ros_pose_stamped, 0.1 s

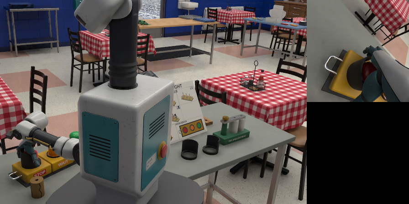R 588 -264 66, -18 7 -98, 92 -34 -19, 96, tips 16 -37 105, 22 129 107, 4 130 108, -13 131 104, -30 123 86. Base. Camera -390 641 854, 39 -84 -37, -90 -43 4
pose: {position: {x: 0.5877, y: -0.2635, z: 0.0657}, orientation: {x: -0.816, y: -0.571, z: 0.054, w: 0.079}}
gripper: {position: 0.0960}
thumb: {thumb_x: 0.0157, thumb_y: -0.0374, thumb_z: 0.1048}
index: {index_x: 0.0217, index_y: 0.1292, index_z: 0.1069}
middle: {middle_x: 0.0039, middle_y: 0.1300, middle_z: 0.1081}
ring: {ring_x: -0.0126, ring_y: 0.1306, ring_z: 0.1043}
little: {little_x: -0.0301, little_y: 0.1228, little_z: 0.0861}
base: {forward: 0.0000, left: 0.0000, turn_left: 0.000}

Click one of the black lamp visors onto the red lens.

pose: {position: {x: 0.5865, y: -0.2637, z: 0.0690}, orientation: {x: -0.812, y: -0.573, z: 0.064, w: 0.091}}
thumb: {thumb_x: 0.0159, thumb_y: -0.0366, thumb_z: 0.1052}
index: {index_x: 0.0219, index_y: 0.1283, index_z: 0.1076}
middle: {middle_x: 0.0040, middle_y: 0.1300, middle_z: 0.1080}
ring: {ring_x: -0.0125, ring_y: 0.1306, ring_z: 0.1042}
little: {little_x: -0.0303, little_y: 0.1248, little_z: 0.0834}
base: {forward: 0.0001, left: 0.0000, turn_left: 0.000}
